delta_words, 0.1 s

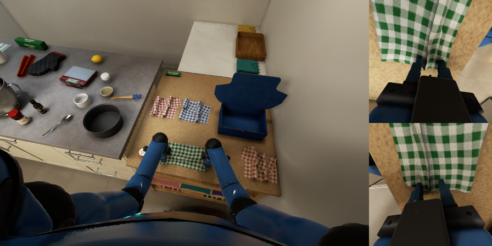R 139 934 344, 0 100 0, 12 0 99, 40. L -121 935 378, 0 100 0, -13 0 -99, 40. Base. Head 7 56. Camera 948, 0 83 56, 100 0 0

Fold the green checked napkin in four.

R down 1 near 3 tipaway 0 L left 1 down 1 near 4 tipaway 0 close 1 B500500500
